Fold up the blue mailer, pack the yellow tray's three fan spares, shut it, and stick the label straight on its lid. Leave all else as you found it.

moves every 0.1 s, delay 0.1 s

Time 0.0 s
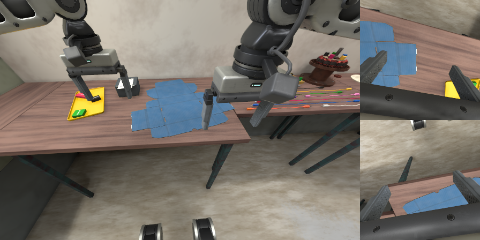C543 R530551301500600500400500491110e601508294 L446552331500600500400500491110e396507280

hold
R500498500 L500498500
R500493500e500493500 L500493500e500493500
R500486500e500485500 L500485500e500485500
R500479500e500479500 L500479500e500479500
R500475500e500477500 L500475500e501477500
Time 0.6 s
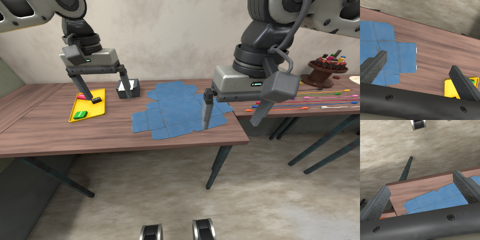C543 R530550301500600500400500491110e601507293 L446551331500600500400500491110e396507280

R500473500e499477500 L500474500e501477500
R500476500e500478500 L500476500e501478500
R500479500e500479500 L500479500e500479500
R500481500e500480500 L500480500e500480500
R500481500e500480500 L500481500e500481500
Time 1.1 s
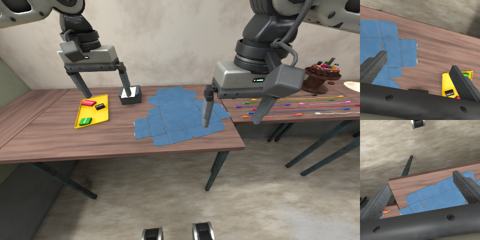C543 R530549301500600500400500491110e601508293 L446550331500600500400500491110e397507280

R500481500e500480500 L500481500e500481500
R500481500e500481500 L500482500e500480500
R500482500e500481500 L500482500e500481500
R500482500e500481500 L500481500e500481500
R500482500e500481500 L500481500e500481500
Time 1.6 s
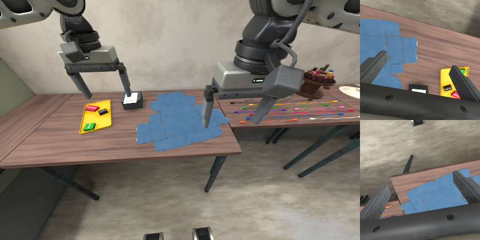C543 R530549301500600500400500491110e601508293 L446550331500600500400500491110e397507280

R500485500e501483501 L500485500e499482500
R500491500e501488501 L500491500e499487500
L500498500
hold
hold
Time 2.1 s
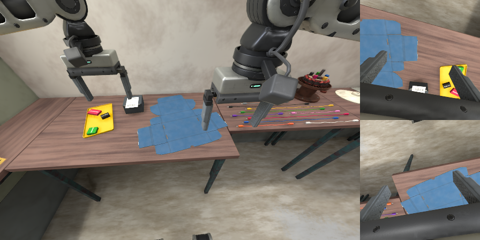C543 R530551301500600500400500491110e601508294 L446552331500600500400500491110e396507280

hold
hold
B503500500
B513500500
B528500500
B542500500
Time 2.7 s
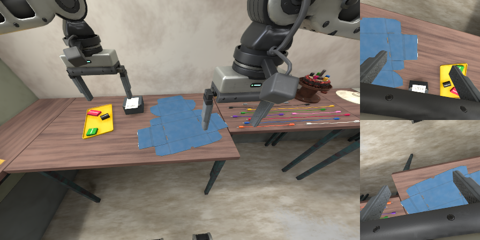C543 R530551301500600500400500491110e601508293 L446551332500600501400500491110e396507279

B552500500
B558500500
B560500500
B559500500
B554500500
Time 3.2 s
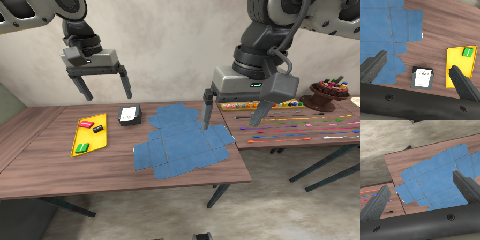C543 R530551301500600500400500491110e601508290 L446552331500600500400500491110e397507276

B545500500
B533500500
B519500500
hold
hold
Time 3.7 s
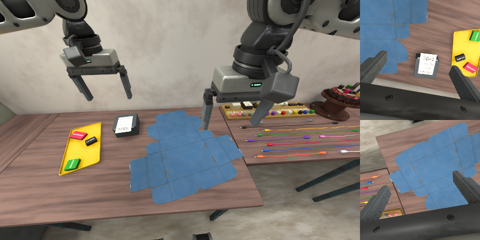C544 R530551301500600500400500491110e601508293 L446552331500600500400500491110e396507279

hold
hold
L500500501
hold
hold
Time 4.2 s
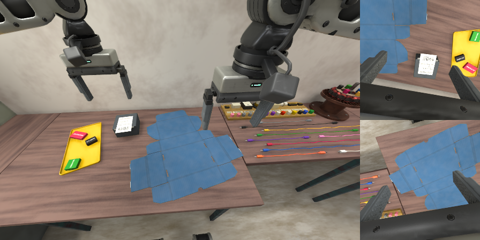C543 R530551301500600500400500491110e601508293 L446552331500600500400500491110e396507280

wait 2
R499500499
R498501498498501501500
R495503495495502503500
R491504493491504505500
R488504490488505507500e500504501
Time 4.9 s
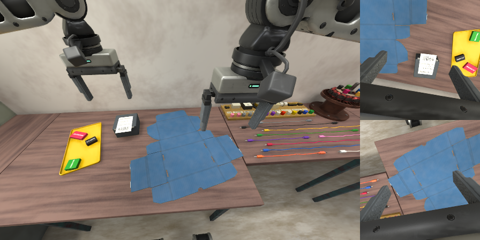C543 R529552300497600495400497493110e601508294 L446552331500600500400500491110e396507280

R484504487485507508500e500505502
R481502486483510510500e500508502
R477500485480512511500e500510503
R474497486476514512500e500511503
R471494488473516513500e499513504
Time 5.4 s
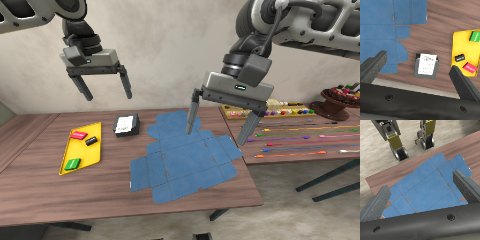C543 R517552292474589462404479518110e601513296 L446551331500600500400500491110e396507280

R468489493471520513500e501514503
R466485499468523513500e500514503
R465482508465526513500e502518502
R466480520463529512500e503519501
R468481533461531511500e502519501
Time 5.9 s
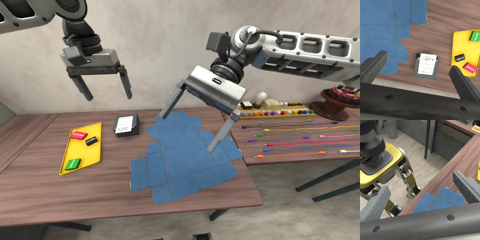C543 R501545292438552441425483564110e601520297 L446552331500600500400500491110e396507280

R471485547459534509500e501520501
R478492562456536507500e502522501
R487503575454538506500e502522499
R496517584452539505500e502521498
R506529591452541503500e501520498
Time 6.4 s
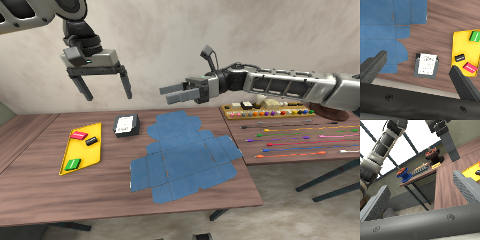C543 R489542324403503475478543588110e601530298 L446552331500600500400500491110e396507280

R516536592454542502500e501515498
R523534585459541500500e500510499
R526524574465537499500e499501501
R526513562471534499500e498495502
R527508551474531498500
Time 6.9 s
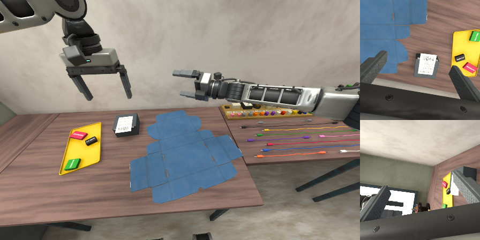C543 R499557368411508544524592530110e601536297 L446551331500600500400500491110e396506280

R528506540474529498500
R529507531474527498500
R529510521475525498500e498490502
R529512513475524498500e498492502
R528514504474523498500e498494502
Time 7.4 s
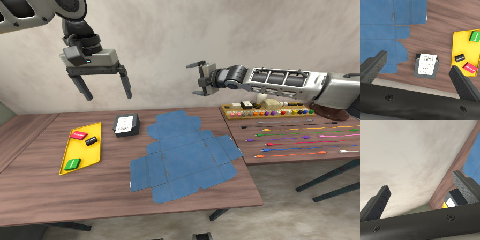C543 R515563386442541571527591470110e600530299 L446551331500600500400500491110e396507280

R527514497475521496500
R527518492476518495500
R527521489477516493500e496497503
R528525486478512491500e495501504 Le500498500
R528528485478509489500e494505504
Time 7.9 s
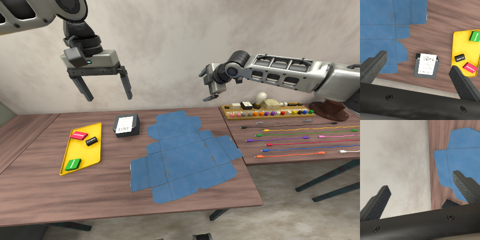C543 R529573383471575560516566426110e598529300 L446552331500600500400500491110e396507280

R529531484479505488500e493507505
R527532483480502488500e493511504
R526532482480499489500e493511504
R523530481481497490500e492513504
R520526481483496492500e493513504
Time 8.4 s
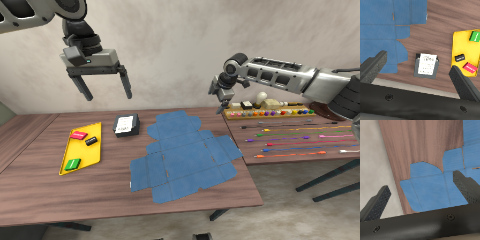C543 R544588374492596528522529407110e594531302 L446551331500600500400500491110e396506280

R515522482485497494500e495512501
R513518483487497496500
R510513486489497497500
R507510489492498498500
R504506493495499499500
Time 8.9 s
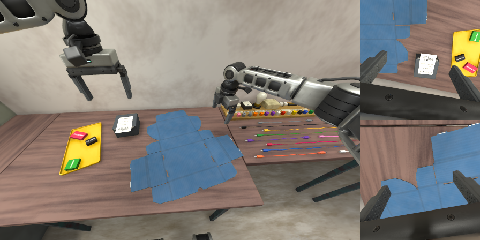C543 R551599365500600503529503404110e592537303 L446552331500600500400500491110e396507280

R502503497497499500500
hold
hold
hold
L509509500500507500500
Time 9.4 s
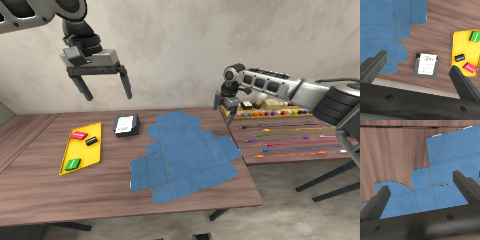C543 R552600363500600500530500405110e591538303 L446552331500600500400500491110e396507280

L518519501500515500500
L522523501500518500500
R500500500 L522522501500518500500
L522522501500519500500
L521523501500518500500
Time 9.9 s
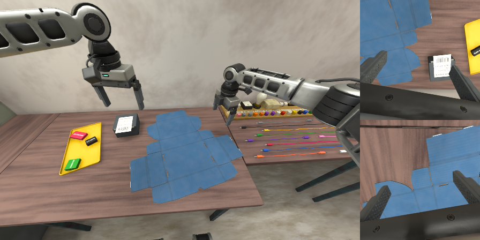C543 R552600363500600500530500405110e591538303 L455561332500600500402500518110e400510284

L521523501500518500500
L521522501500518500500
L522522501500518500500
L522522501500518500500
L521522501500518500500e515508510
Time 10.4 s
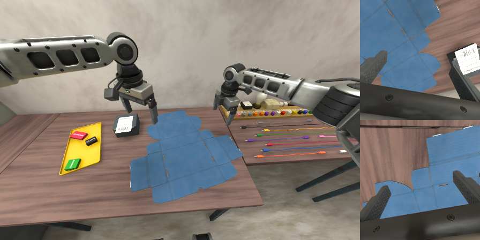C543 R552600363500600500530500405110e591538303 L467574332500600500414500550110e407516291

L521522501500518499500e515507509
L521522501500518499500
L521523500500518500500
L521523501501518500500
L522522501501517500500
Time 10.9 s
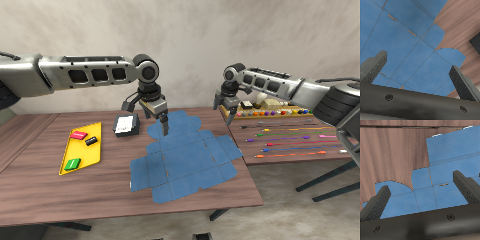C543 R552600363500600500530500405110e591538303 L478586333500600499435500576110e416521296

L522522501500517500500
L521522501500518500500
L521522501500518500500
L520520501500517500500
L513513500500511500500
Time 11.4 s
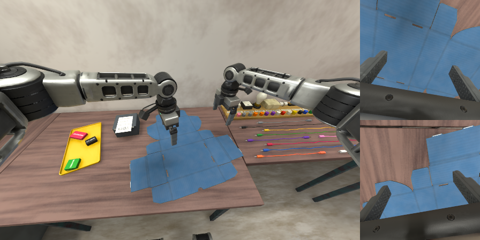C543 R552600363500600500530500405110e591538303 L491599333499600500467500594110e429530301

hold
hold
hold
R500508500500500500460 L500518502
R499516501500500500460 L500537503e505517500
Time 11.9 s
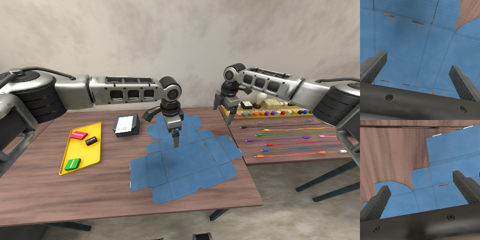C543 R552600364500600500530500405110e591538303 L492600334500600500470500595110e429531301

R499520501500500500460 L500546503e509523500
R499519501500500500460 L500545504e508524498
R499518500500500500460 L500545502e510524498
R499519500500500499484 L499543502
R500519501 L500531502
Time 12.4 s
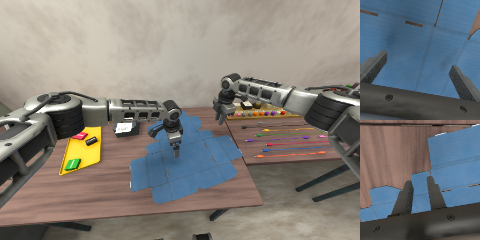C543 R551610364500600500530500405018e589542304 L492625335499600499470500595110e434543301

R499519501 L500519501
R499518501 L500513500
R499518501 L500512500
R499519501 L500513500500499500500
R499519502 L500517499
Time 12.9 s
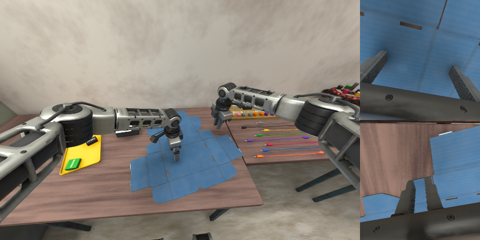C543 R551620365501600500530500405018e586547305 L492632336500600500470500595110e437549300

R500513502 L499518499
hold
L499518499
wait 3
R500502503
hold
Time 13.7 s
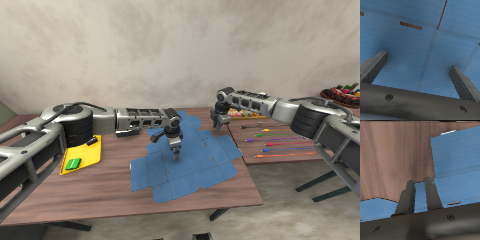C543 R551624365501600500530500405018e585550305 L492632337500600500470500595110e437549301

R500502503
hold
hold
hold
R500512502500496500500 L500520499
R500522503500493500500 L500521499
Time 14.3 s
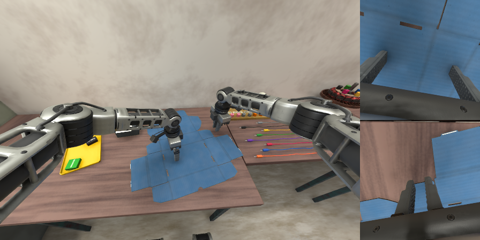C543 R551624365501600500530500405018e584550305 L492632337500600500470500595110e437549301

R499525502
R498520502
R496512501
R494505500
R492504499
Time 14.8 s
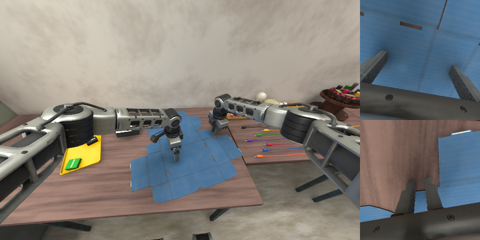C543 R550633366501600501536500407018e581554305 L492632337500600500470500595110e437549301

R490504499
R491502499499499501500
R491501499500499502500
R492500499506499504500
R492498499513499506500
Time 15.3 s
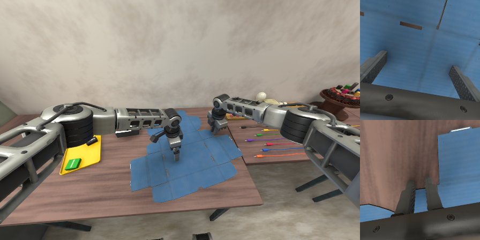C543 R549632365502600503535502407018e583554304 L492632337499600500470500595110e437549301

R491498499516499508500
R491498499516500508500
R490496498509505508500e517497491
R490495498502509507500
R488491498499507505500
